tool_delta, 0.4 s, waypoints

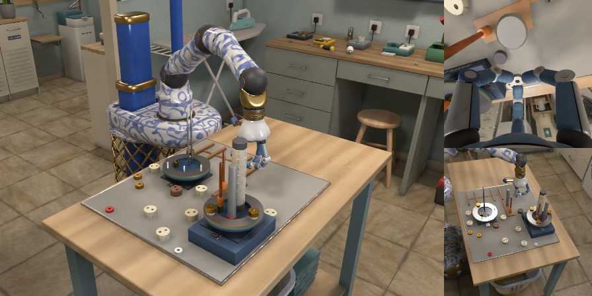R 99 594 1075, 4 100 -7, 100 -3 9, 15, tips 0 -16 131, 13 8 131, -13 7 132. Base. Camera 1538, 1 45 90, 100 -1 0

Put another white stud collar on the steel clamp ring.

R535426452497505458486t500504498i495497497m506497496 B500500500
